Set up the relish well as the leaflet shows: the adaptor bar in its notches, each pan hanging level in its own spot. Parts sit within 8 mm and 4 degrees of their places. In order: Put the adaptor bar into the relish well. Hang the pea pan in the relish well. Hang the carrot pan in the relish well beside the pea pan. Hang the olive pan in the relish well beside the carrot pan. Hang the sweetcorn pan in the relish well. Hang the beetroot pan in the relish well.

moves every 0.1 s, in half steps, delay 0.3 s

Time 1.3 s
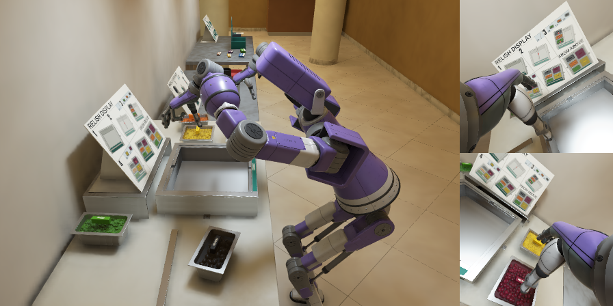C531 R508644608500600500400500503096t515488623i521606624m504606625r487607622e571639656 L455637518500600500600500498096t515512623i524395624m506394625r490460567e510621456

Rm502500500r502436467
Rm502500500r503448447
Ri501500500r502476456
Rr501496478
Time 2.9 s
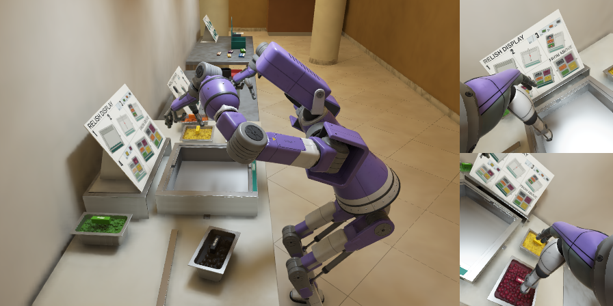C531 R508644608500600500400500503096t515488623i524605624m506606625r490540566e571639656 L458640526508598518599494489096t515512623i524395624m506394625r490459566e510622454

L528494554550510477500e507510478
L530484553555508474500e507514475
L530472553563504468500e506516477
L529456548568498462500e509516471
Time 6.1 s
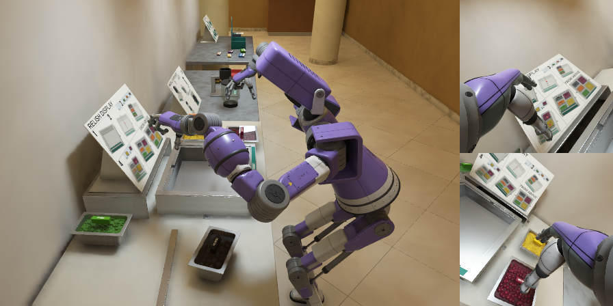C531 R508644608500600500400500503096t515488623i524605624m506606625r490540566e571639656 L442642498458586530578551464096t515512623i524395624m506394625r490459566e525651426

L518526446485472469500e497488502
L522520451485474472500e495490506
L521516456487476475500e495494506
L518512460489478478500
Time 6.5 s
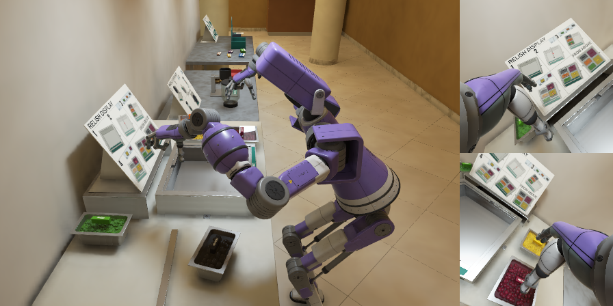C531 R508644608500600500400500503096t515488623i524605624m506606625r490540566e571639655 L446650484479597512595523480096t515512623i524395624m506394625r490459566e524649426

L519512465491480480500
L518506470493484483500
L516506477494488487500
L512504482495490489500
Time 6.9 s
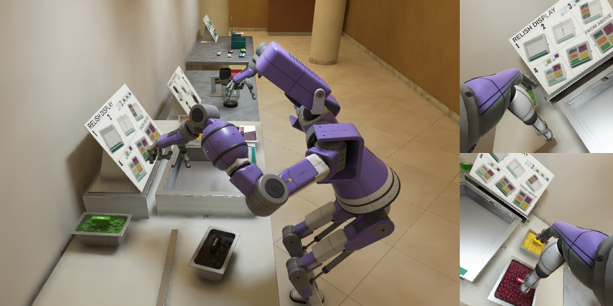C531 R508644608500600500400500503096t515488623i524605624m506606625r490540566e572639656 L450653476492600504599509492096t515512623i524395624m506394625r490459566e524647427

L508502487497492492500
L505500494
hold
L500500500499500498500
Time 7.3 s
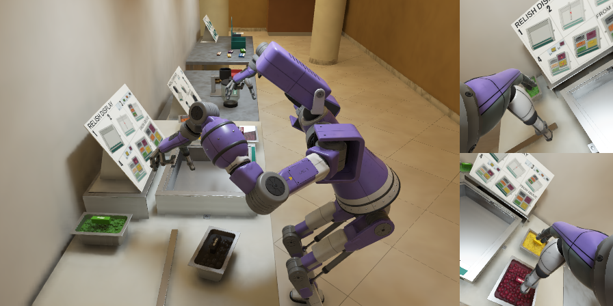C531 R508644608500600500400500503096t515488623i524605624m506606625r490540566e572639656 L453653472499600501600501500096t515512623i524395624m506394625r490459566e524646427

hold
hold
L499518484t500497501i500506501m500503500
L499538467t500492501i500511501m500508500
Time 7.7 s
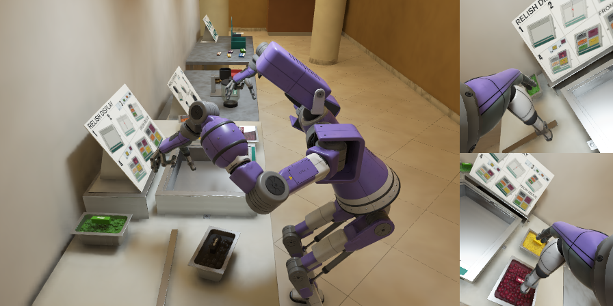C531 R508644608500600500400500503096t515488623i524605624m506606625r490540566e572639656 L454654472500600500600500500096t515512623i524395624m506394625r490459566e523645427

L497560443t500488501i500514501m500512500
L497574429t500489500i500512500m500512500
L496582422t500489500i500511500m500512500
L497586419498498501500t500488500i500511500m500512500
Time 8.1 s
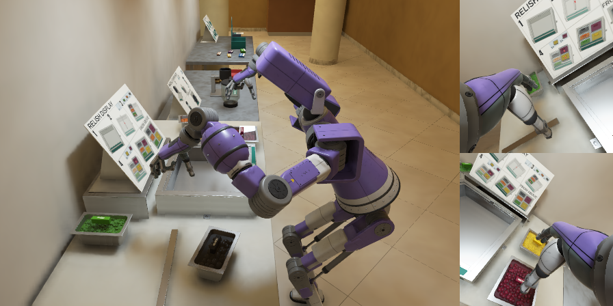C531 R508644608500600500400500503096t515488623i524605624m506606625r490540566e572639656 L453660465500600500600500500086t515505624i524405626m506401625r490459566e528649423

L496588417t500486500i500512500m500512500
L495588420t500488500i500511500m500512500
L495588420t500489500i500505500m500512500
L494588419t500492500i500505500m500505500
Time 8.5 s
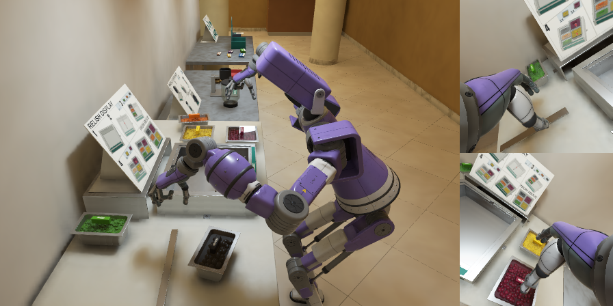C531 R508644608500600500400500503096t515488623i524605624m506606625r490540566e572639656 L452680447500600499600500501053t515488624i524422626m506418625r490459566e539655415

L495586420501498502500t500498500m500505500
L497580426t500497500
L497562443i500502500
L497542461t500490499i499505499m500505499r500500498
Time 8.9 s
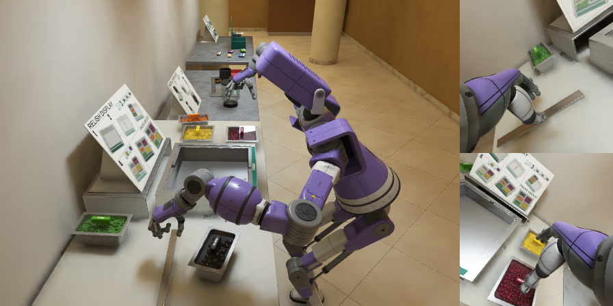C531 R508644608500600500400500503096t515488623i524605624m506606625r490540566e572639656 L452696433500600500600500501037t515479624i524427626m506426625r490459566e547659412

L499522478t500499500i500501500m500501500r500501500
Li500499500m500499500
Lr500500501
L498500501
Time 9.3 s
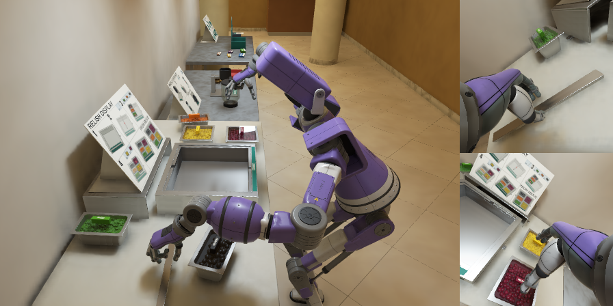C531 R508644608500600500400500503096t515488623i524605624m506606625r490540566e572639656 L451705424500600500600500502028t515474624i523431625m506431625r490460565e549661411

hold
L499504498
L501506494499498498500
L501510494
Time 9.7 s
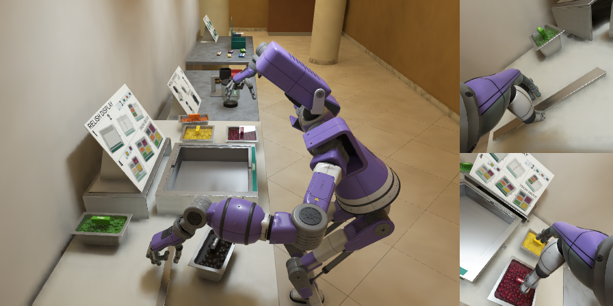C531 R508644608500600500400500503096t515488623i524605624m506606625r490540566e572639656 L451706424500600500600500502034t515478624i524429625m506428625r490460566e549661411

L499510498
L500510500
L500510500
L500510500
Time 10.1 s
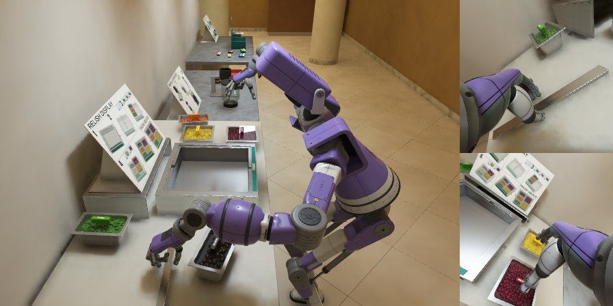C531 R508644608500600500400500503096t515488623i524605624m506606625r490540566e572639656 L451707423500600500600500503034t515478624i524429625m506428625r490460566e549661411

L500512500
L500512500
L500512500
L500510500
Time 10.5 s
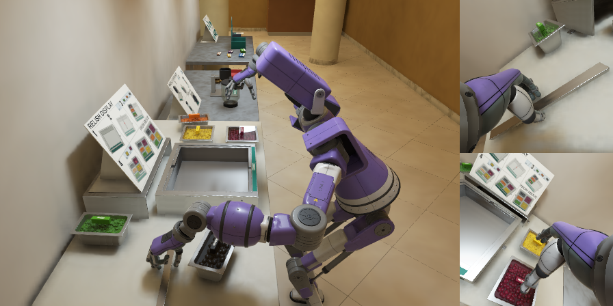C531 R508644608500600500400500503096t515488623i524605624m506606625r490540566e572639656 L451709423500600500600500503034t515478624i524429625m506428625r490460566e549662411

L500500500
hold
hold
hold
hold
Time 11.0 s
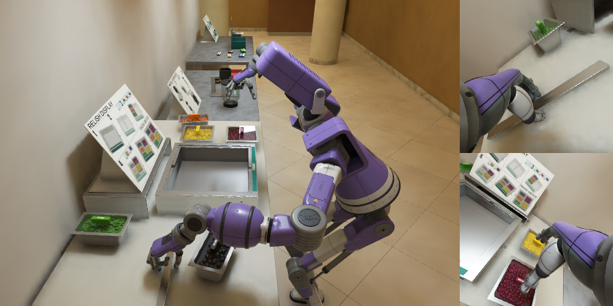C531 R508644608500600500400500503096t515488623i524605624m506606625r490540566e572639656 L451710423500600500600500503034t515478624i524429625m506428625r490460566e549662411

hold
Lt500498500i500501500m500501500
L500498500t500494500i500505500m500505500
hold
Lt500495500i500505500m500505500
Lt500496500i500505500m500505500
Lt500496500i500505500m500505500
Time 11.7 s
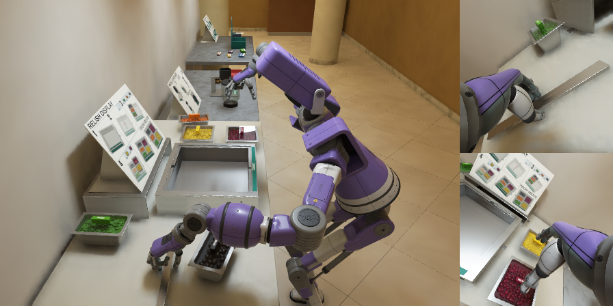C531 R508644608500600500400500503096t515488623i524605624m506606625r490540566e572639656 L451710423500600500600500503026t515473624i524433625m506432625r490460566e549662411

Lt500496500i500505500m500505500
Lt500497499i500502499m500502499
Lt501488496i499505498m500505497r500500498
Lt502480493i498509497m500508496r500500497
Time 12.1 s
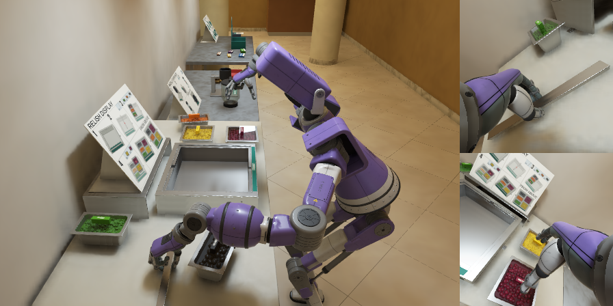C531 R508644608500600500400500503096t515488623i524605624m506606625r490540566e572639656 L451710423500600500600500503019t515471625i524437626m506437626r490460566e549662411

Lt502479493i498510497m500509496
Li499511497m500510496r500500497
L500498500r500500497
L500486500500502500500t502480493
L501468502501504502500r500500497
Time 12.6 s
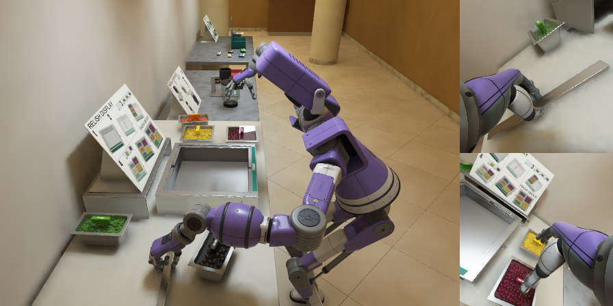C531 R508644608500600500400500503096t515488623i524605624m506606625r490540566e572639656 L451710423500600500600500503017t515469624i524437625m506437625r490460563e549662411

L502448503500512503500
L503434508500522503500r500499497
L505424518501530504500
L508420529501536504500
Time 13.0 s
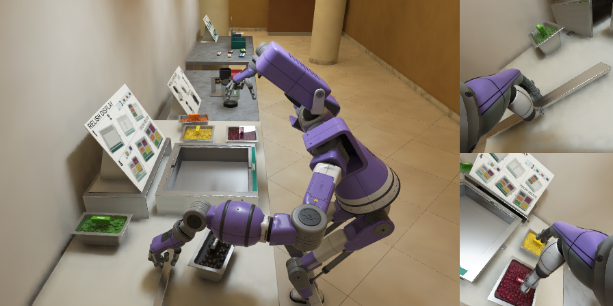C531 R508644608500600500400500503096t515488623i524605624m506606625r490540566e571639656 L451705423499600500600501499016t515469624i524438625m507437625r490460559e550661411

L512426545501538504500r500499498
L514438558502540503500
L518452571503540505500
L521464578503538505500
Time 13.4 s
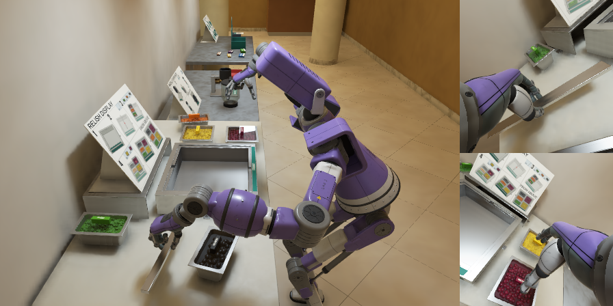C531 R508644608500600500400500503096t515488623i524605624m506606625r490540566e571639656 L453688430496600500596504472016t515469624i524438625m507437625r490458557e549658410

L523478592502538503500
L524488600502538503500e487502506
L527494611503540505500
L527496608505538504500
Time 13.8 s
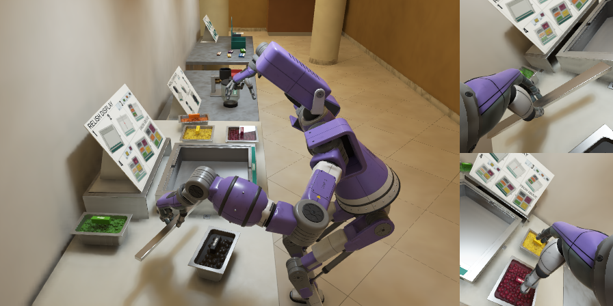C531 R508644608500600500400500503096t515488623i524605624m506606625r490540566e571639656 L457682444493600503586507450016t515469624i524438625m507437625r490458556e547657411

L527500608504536502500
L528500610504536502500
L527500608504536502500
L527500608507538503500e457514530
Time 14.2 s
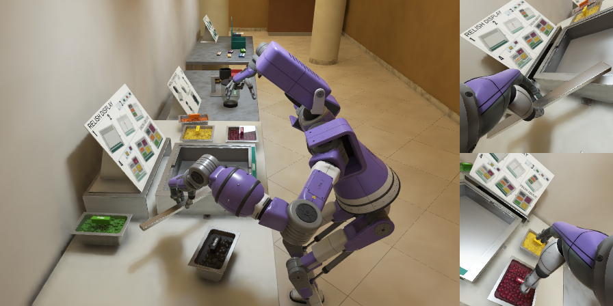C531 R508644608500600500400500503096t515488623i524605624m506606625r490540566e572638656 L462681470492599507567511427016t515469624i524438625m507437625r490458556e543659414

L527500611507538503500e454514535
L527498611504538502500e448518544
L528498613504538502500e445518551
L527500611506538501500e446516555
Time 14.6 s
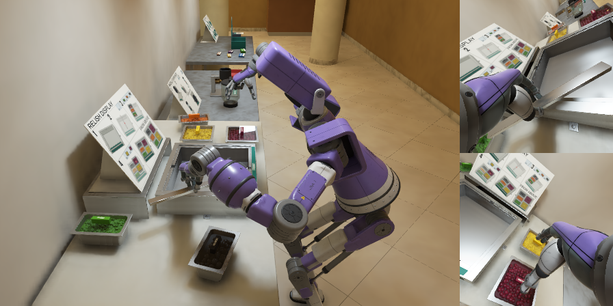C531 R508644608500600500400500503096t515488623i524605624m506606625r490540566e571639656 L467681490492599512548514414016t515469624i524438625m507437625r490458556e535663419

L525500609506536501500e447514560
L526502606506536501500e449514563
L526506604506536501500
L523506596506532501500
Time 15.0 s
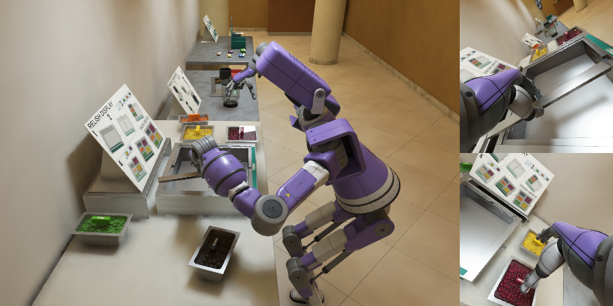C531 R508644608500600500400500503096t515488623i524605624m506606625r490540566e572638656 L472681513495598517524518404016t515469624i524438625m507437625r490458556e523666431

L517510573504524499500t503480493r499499500
L510514549503516500500
L506510523
hold
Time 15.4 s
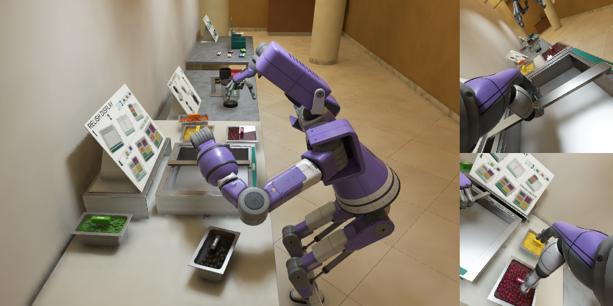C531 R508644608500600500400500503096t515488623i524605624m506606625r490540566e571639655 L477683532499598521501521402016t516469624i524438625m507437625r490458556e514669444

L500498500500500500500
hold
hold
L500500500
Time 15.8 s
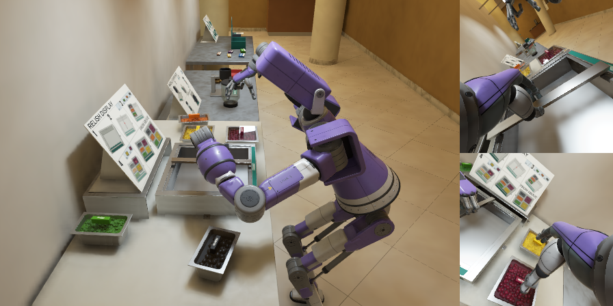C531 R508644608500600500400500503096t515488623i524605624m506606625r490540566e572639656 L478684535500598521498521402016t516469624i524438626m507437625r489457556e513670446

L500504500
L500508500
L500510500502502499500
L500508500
L500508500
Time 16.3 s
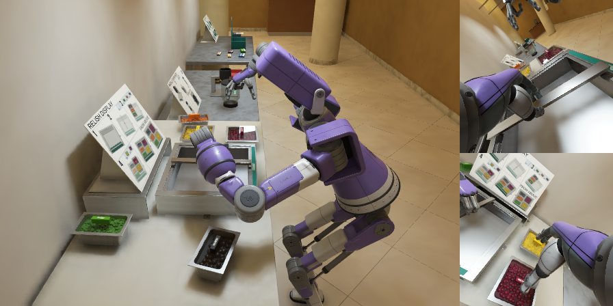C531 R508644608500600500400500503096t515488623i524605624m506606625r490540566e572639656 L478685535500598521498521402016t516469624i524438626m507437625r489457556e513671446

L500510500
L500510500499500498500
L500510500
L500508500
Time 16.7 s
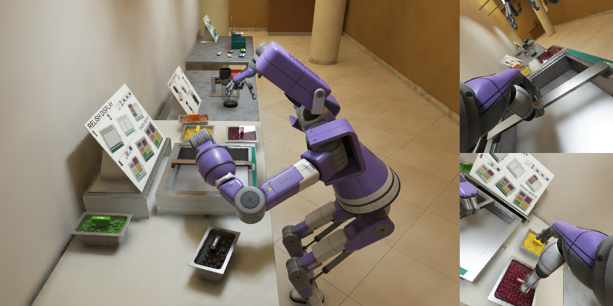C531 R508644608500600500400500503096t515488623i524605624m506606625r490540566e572639656 L478687535500598522497522402016t516469624i524438626m507437625r489457556e514672446

L500510500
L500506497
L499504496
L500504493496500501500
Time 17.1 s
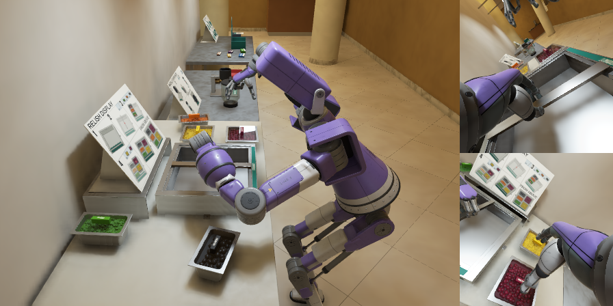C531 R508644608500600500400500503096t515488623i524605624m506606625r490540566e572639656 L478689535501598521497521402016t516469624i524438626m507437625r489457556e514673446

L498502494490500500500
L500502500480500499500
L501502504474500501500i497512495
L499504506474500501500
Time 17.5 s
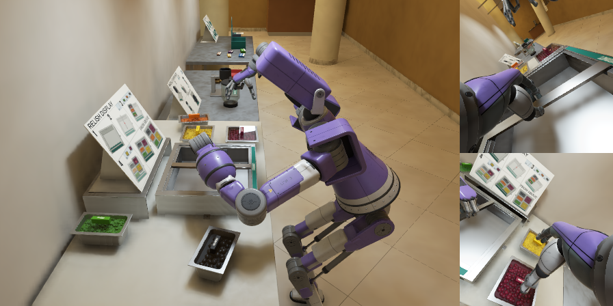C531 R508644608500600500400500503096t515488623i524605624m506606625r490540566e572639656 L478690534501598519497519402016t516469624i525437626m507437625r489457556e514672446

L499504506481500501500
L501506504
L501508504
hold
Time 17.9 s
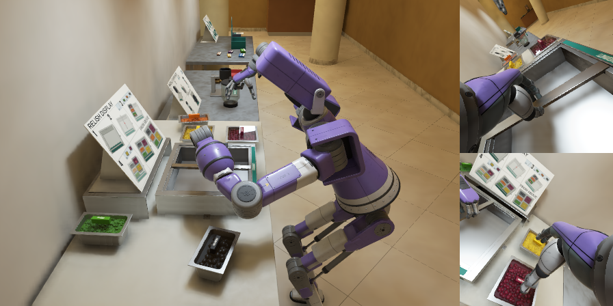C531 R508644608500600500400500503096t515488623i524605624m506606625r490540566e571639656 L477691535501600502497502400016t516469624i523437625m507437625r489457556e510668451

L501500502500500500500
hold
hold
Lt502485496i499508498m499507498
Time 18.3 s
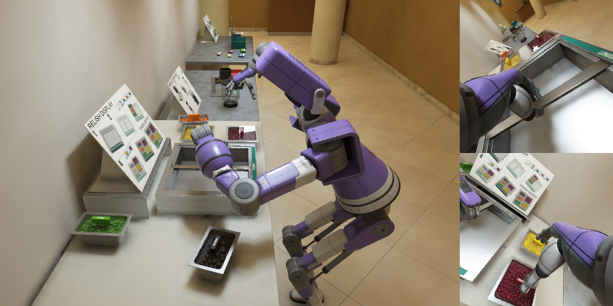C531 R508644608500600500400500503096t515488623i524605624m506606625r490540566e571639655 L478692535501600501497501400016t516469624i523437625m507437625r489457556e510668452

L500498500t501495499i500503499m500502499
Lt500501500i500499500m500499500
L500494500t500501500i500499500m500499500
L500478500t500501500i500498500m500498500
L500460500t500502500i500498500m500498500
L500452500t500505500i500494500m500494500r500501501e491468504
L500456500t500506500m500494500r500501505
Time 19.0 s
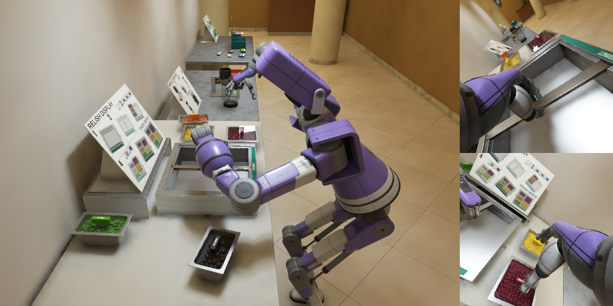C531 R508644608500600500400500503096t515488623i524605624m506606625r490540566e572639656 L478691535501600501497501400020t516471624i523436625m507436625r489457556e510667452

L500472500i500496500r501503507
Li500498500r501502507
Lt499501500r500501505
Lr500500503
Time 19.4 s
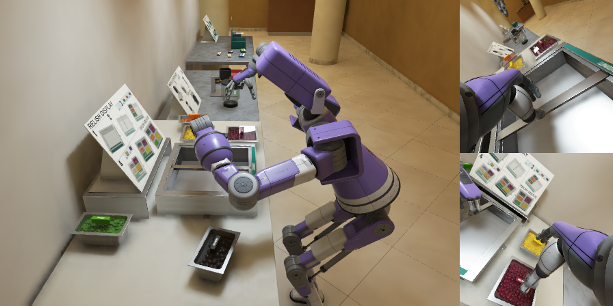C531 R508644608500600500400500503096t515488623i524605624m506606625r490540566e572638656 L478682535500600501497501400031t516476624i523430625m507430625r489458559e508662452

Lr500500502
B502503496
B506508489
B510515480
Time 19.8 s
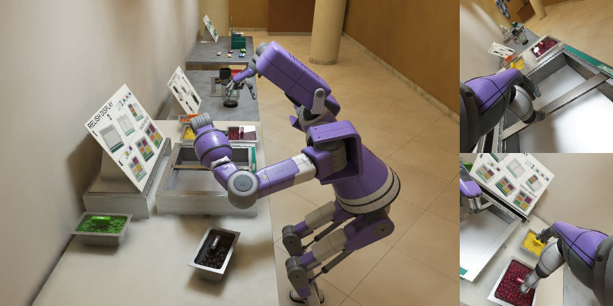C531 R508644608500600500400500503096t515488623i524605624m506606625r490540566e572638656 L478682535501600501497501400033t515477624i524429625m507429625r490460565e508662452

B514521472
B518526466
B521530460
B524533455
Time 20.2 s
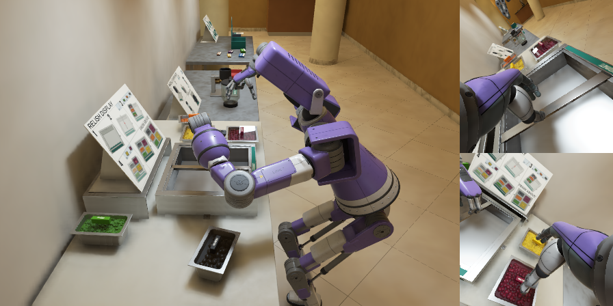C531 R509644607500600500400500508096t515488623i524605624m506606625r490540566e574638652 L474682536501600501492501400033t515478624i524429625m507429625r490460566e501662452

B525534452
B526536450
B526536450
B526536451
